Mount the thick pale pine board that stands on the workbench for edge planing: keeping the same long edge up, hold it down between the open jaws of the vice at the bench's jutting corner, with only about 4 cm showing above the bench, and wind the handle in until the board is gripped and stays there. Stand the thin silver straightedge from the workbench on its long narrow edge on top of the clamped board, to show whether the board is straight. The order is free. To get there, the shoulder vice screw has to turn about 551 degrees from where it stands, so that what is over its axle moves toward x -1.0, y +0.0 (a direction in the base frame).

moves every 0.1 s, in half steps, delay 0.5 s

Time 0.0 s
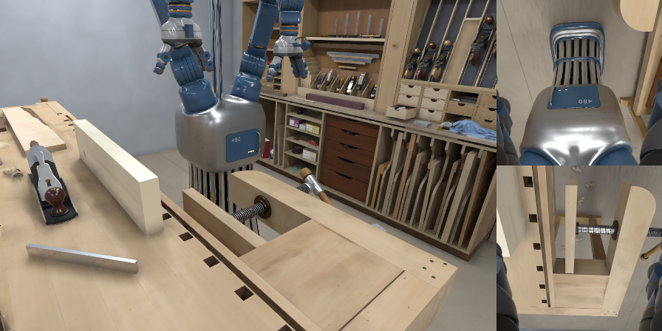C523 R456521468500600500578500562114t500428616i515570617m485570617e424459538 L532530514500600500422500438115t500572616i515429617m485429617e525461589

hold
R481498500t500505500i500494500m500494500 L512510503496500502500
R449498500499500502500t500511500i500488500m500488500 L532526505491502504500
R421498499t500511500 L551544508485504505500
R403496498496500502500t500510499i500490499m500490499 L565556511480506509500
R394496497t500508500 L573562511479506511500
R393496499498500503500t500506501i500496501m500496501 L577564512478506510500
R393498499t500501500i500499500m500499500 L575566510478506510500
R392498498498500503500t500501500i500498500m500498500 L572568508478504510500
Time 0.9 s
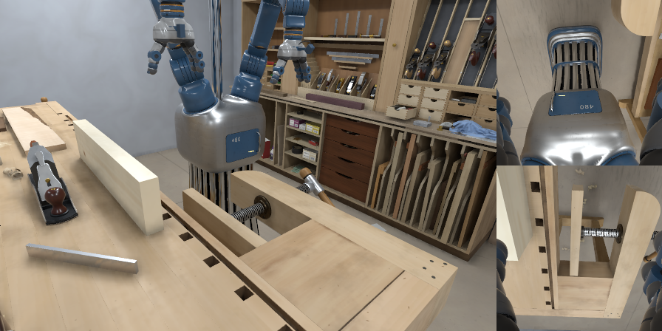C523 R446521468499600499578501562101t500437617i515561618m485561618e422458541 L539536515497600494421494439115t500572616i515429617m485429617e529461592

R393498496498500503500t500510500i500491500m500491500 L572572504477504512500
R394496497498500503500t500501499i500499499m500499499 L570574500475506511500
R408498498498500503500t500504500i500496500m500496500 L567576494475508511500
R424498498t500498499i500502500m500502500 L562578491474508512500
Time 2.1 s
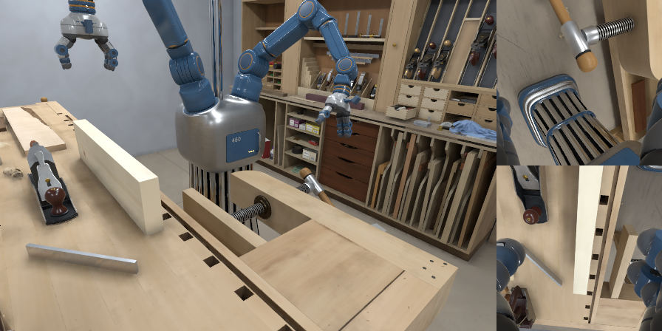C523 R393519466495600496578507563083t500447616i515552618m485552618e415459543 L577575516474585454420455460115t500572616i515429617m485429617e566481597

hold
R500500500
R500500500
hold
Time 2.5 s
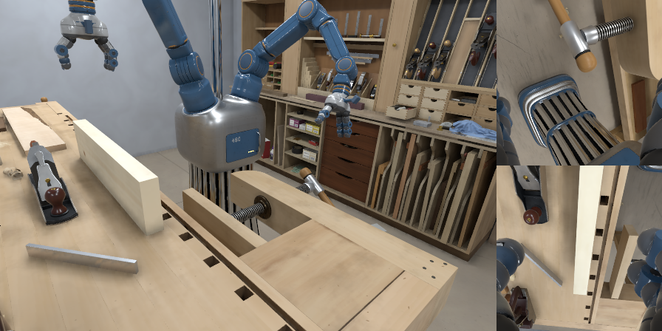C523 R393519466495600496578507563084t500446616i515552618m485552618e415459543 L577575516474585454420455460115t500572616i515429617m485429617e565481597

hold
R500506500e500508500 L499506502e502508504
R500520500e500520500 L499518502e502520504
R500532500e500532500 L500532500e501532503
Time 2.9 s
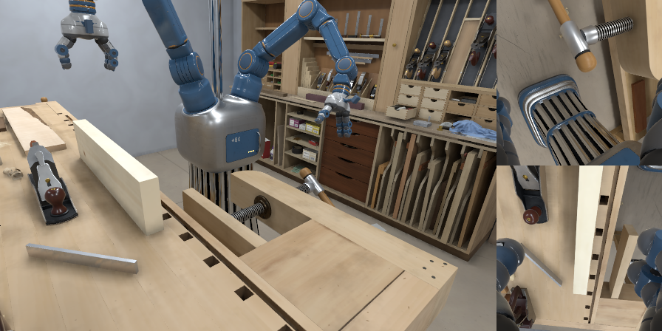C523 R393519466495600496578507563084t500446616i515552618m485552618e415459543 L577575516474585454420455460115t500572616i515429617m485429617e565481597

R500540500e499538502 L500542500e502540501
R499550502e500540500 L500550500e504546498
R499548502e500540500 L500548500e502544497
R502542501e500540500 L500542500e500540500
R499538502e500540500 L500538500e499538502
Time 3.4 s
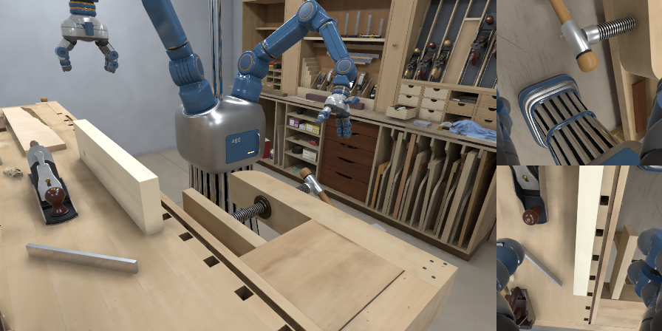C523 R393522466495600496578507562084t500446616i515552618m485552618e415463543 L576578516475585454420455460115t500572616i515429617m485429617e566486597

R500538500e500540500 L499538502e499538502
R500536500e500540500 L499536502e499538502
R500538500e500540500 L500536500e499538502
R499538502e500540500 L500538500e500540500
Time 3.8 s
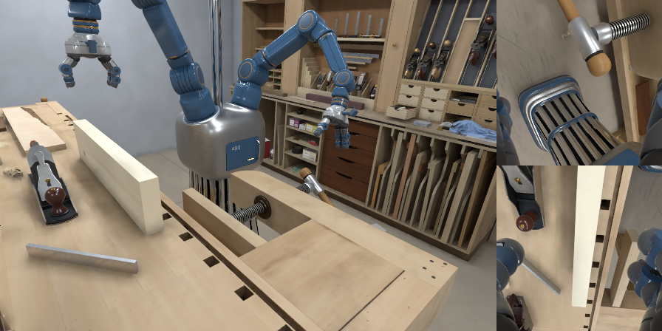C523 R394532466495600496578507563084t500446616i515553618m485553618e415470543 L577587516474585454420455460115t500572616i515429617m485429617e567493596

R499540502e500540500 L500542500e500540500
R500538500e500540500 L497540501e500540500
R500538500e500540500 L499536502e499538502
R499540502e500540500 L500538500e499540502
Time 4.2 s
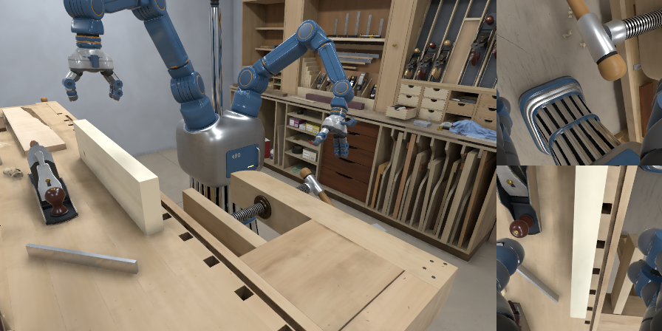C523 R394542466495600496578507563084t500446616i515552618m485553618e415481543 L577597516474585454420455460115t500572616i515429617m485429617e566504597

R499540502e500540500 L500540500e500540500
R500532500e500540500 L500534500e497536501
R500522500e502536501 L500522500e495528504
Le498514503
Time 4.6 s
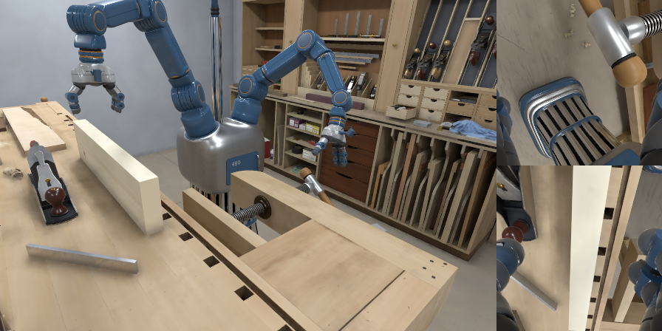C523 R394549466495600496578507563084t500446616i515552618m485553618e415488543 L576605516474585454420455460115t500572616i515429617m485429617e567511597

hold
hold
hold
hold
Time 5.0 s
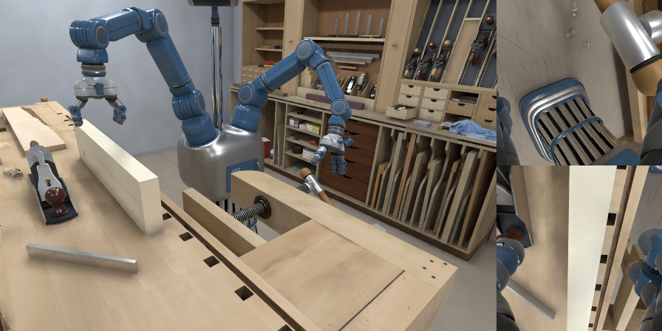C523 R393559466495600496578507562084t500446616i515552618m485553618e415499543 L577614516474585454420455460115t500572616i515429617m485429617e566521597

R498520499 L518530494490502505500
R498540499 L535560484480504509500
R501548498 L547582477474506512500
R498548499 L545588471471508513500
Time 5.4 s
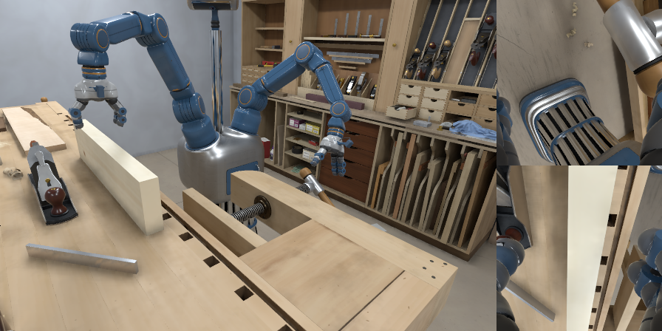C523 R393559466495600496578507563084t500446616i515553618m485553618e416499543 L577615516474585454420455460115t500572616i515429617m485429617e566521597

R497546501 L541592466470508515500
R497542501 L535592461468506514500
R500538500 L530592455468506514500
R499532502 L522584455471506513500
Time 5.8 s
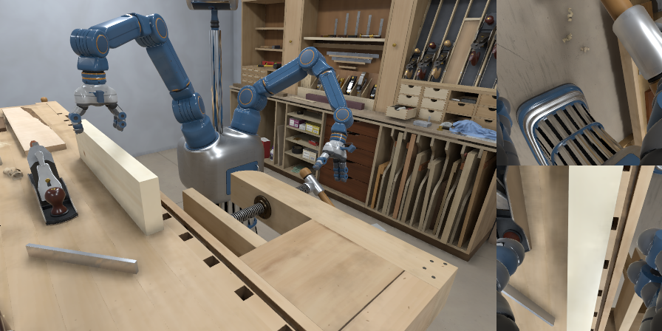C523 R393563466495600496578507562084t500446616i515553618m485553618e415499543 L580621514471581449421449465115t500572616i515429617m485429617e572529598

R499518502 L511552474
L504518493495500501500
L500500500
hold
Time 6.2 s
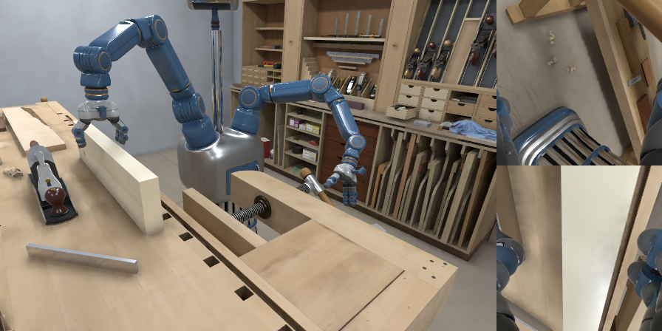C523 R393575466495600496578507563084t500446616i515553618m485553618e415501540 L590643505458562433427434485115t500572616i515429617m485429617e586569597

hold
hold
R497500501
R496500500
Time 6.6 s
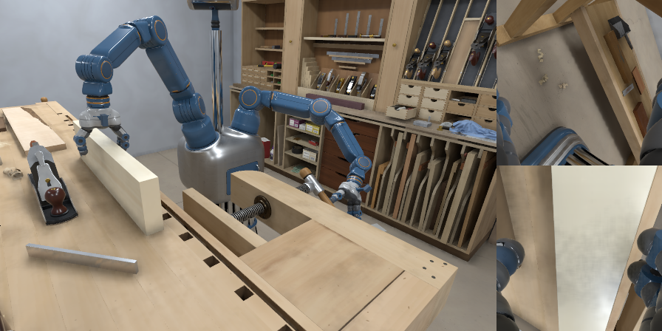C523 R393578466495600496578507563084t500446616i515553618m485553618e415501540 L593653500454553428429429493115t500572616i515429617m485429617e584581594

hold
hold
hold
Rt500503501i500499501m500499501
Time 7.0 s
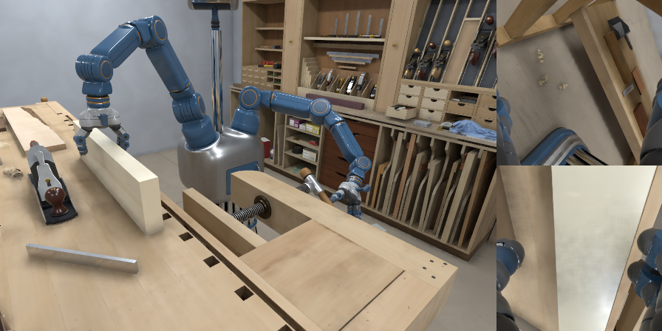C523 R393578466495600496578507563084t500446616i515553618m485553618e415501540 L593653500454552428429429493115t500572616i515429617m485429617e584581594

Rt500518505i499493503m500493503
Rt500535504i498482506m500482506
Rt500549497i497476506m500476506
Rt500551486i498476504m500476504
Rt500538484
Rt500533482i499480499m500480499
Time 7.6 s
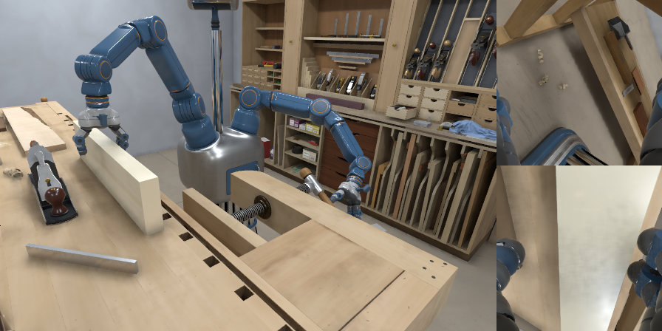C523 R393578466495600496578507563079t500449617i515552619m485552619e415501539 L593653500454552428429429493115t500572616i515429617m485429617e584581594

hold
Rt500534479i499477498m499478498
Rt500536477i498475497m499477498 L500500500
R506494501t500539473i498472496m499473497 L501510494496502502500
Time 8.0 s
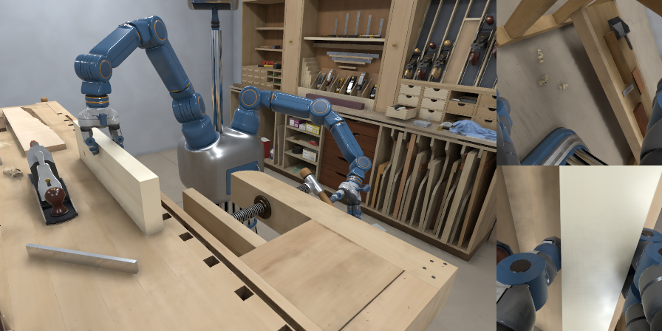C523 R392578466495600496578507563038t500482621i513543625m485543625e415501539 L593653500454552428429429493115t500572616i515429617m485429617e584581594

R511482502t500540471i498470496m499471496 L504522486492502505500
R517470499t500542469m499468495 L504522486493502503500
R521458496i499466494m500466494 L505516491495502501500
R526460495t500542468i499463493m501465493 L502508497495500501500
R536470491i499461492m501463492
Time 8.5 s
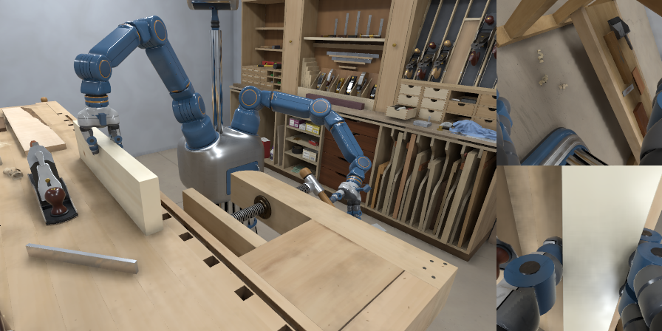C523 R392578466495600495578507563038t500482622i513543626m485543626e415501539 L593653500454552428429429493115t500572616i515429617m485429617e584581594

R552478487500500500500t500542467i499460491m501461491 L502500501
R566484484i500458489m501459490
R574486482t500543466i500456488m501457489
R576486483498500499500i500455487m501456487
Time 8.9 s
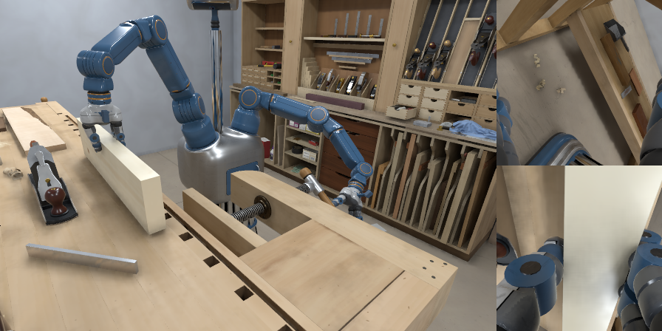C523 R395574465494600496578507563038t500482622i512544625m484543626e415500540 L594657497452548427431428498115t500572616i515429617m485429617e581590590

R576486483t500543465i500453486m501454486
R576488483i500451484m501453485
R577488481500500500500t500544464i500450483m501451483
R575486480i500448481m501450482
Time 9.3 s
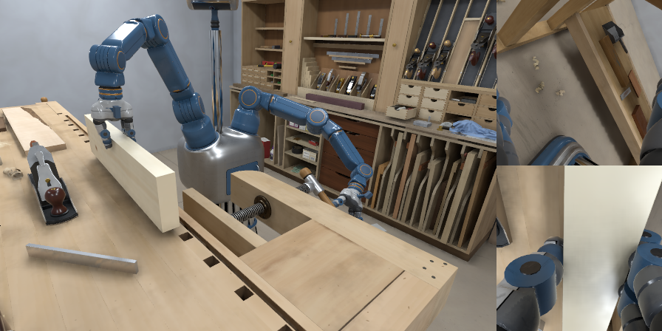C523 R408572461494600496578508563037t500482622i512543625m484542626e418500539 L593658497452547426431427499115t500572616i515429617m485429617e581591590

R573486483t500544463i500447480m501448480
R570486484t500544464i500446478m502447479
R559488487t500544462m502446478
R543488491t500544463i501445478
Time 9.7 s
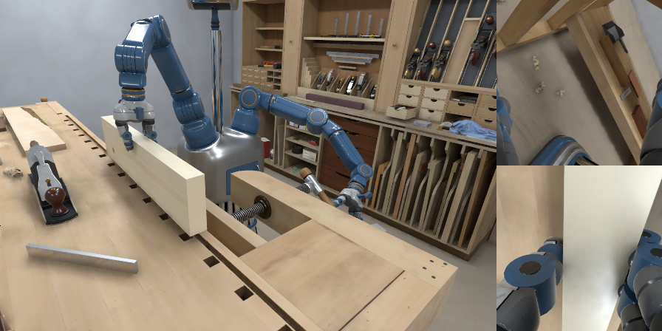C523 R423571457494600495578508562037t500482622i512542625m484542626e420501536 L593658497452547426431427499115t500572616i515429617m485429617e581591590

R523488497498500499500t500545461i501445477m502446477
Rt500545462
Rt500545460i501445476m502446476
Rt500545461
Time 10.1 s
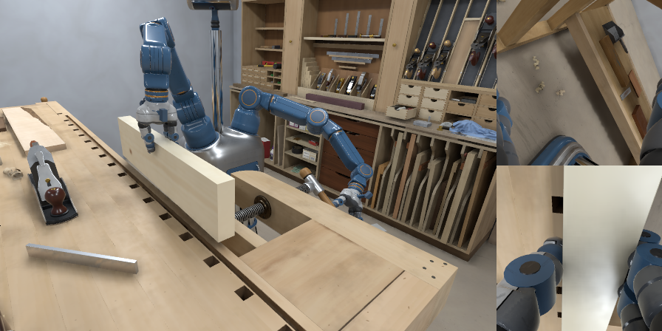C523 R439571452493600495578509562037t500482622i512542625m484541626e425503530 L594658497452547426431427499115t500572616i515429617m485429617e581591590

Rt500546460i501445475
Rm502446475
Rt500546459
Ri501446477 L500498504
